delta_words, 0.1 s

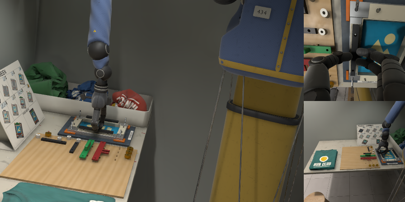R -137 757 2017, 0 100 1, 8 -1 100, 9, tips 0 -17 159, 15 14 160, -15 14 160. Camera 803, 4 28 96, 99 -15 0

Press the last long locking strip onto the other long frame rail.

R left 1 away 2 close 9t500507496i500495497m500495497
